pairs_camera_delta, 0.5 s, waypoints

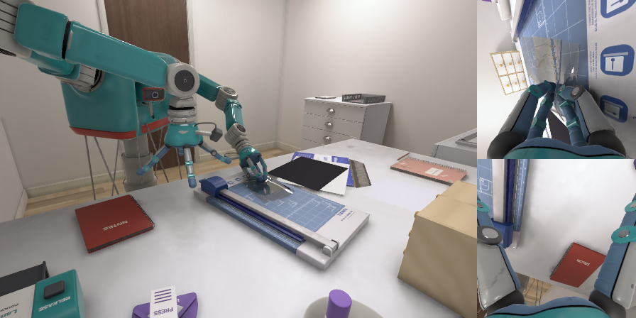R -124 35 582, 0 94 34, -95 11 -30, 126, tips 0 -105 99, 104 0 100, 0 102 103, -104 0 100. L 78 67 830, 41 75 -51, -81 56 18, 1, tips 0 5 123, 8 0 124, 0 -9 126, -5 0 123. Camera 376, 1 -94 -34

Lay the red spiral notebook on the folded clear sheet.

R: position x=-94 y=+55 z=-45 rotation rx=+0.0 ry=-9.7 rz=-3.4 thumb thumb_x=+0 thumb_y=+0 thumb_z=-1 index index_x=+2 index_y=+0 index_z=-2 middle middle_x=+0 middle_y=+3 middle_z=-4 ring ring_x=-1 ring_y=+0 ring_z=-2 | L: position x=+1 y=+1 z=+1 rotation rx=+0.2 ry=-0.3 rz=+0.2 grip=-1 thumb thumb_x=+0 thumb_y=-34 thumb_z=-33 index index_x=-44 index_y=+0 index_z=-52 middle middle_x=+0 middle_y=+46 middle_z=-59 ring ring_x=+41 ring_y=+0 ring_z=-53
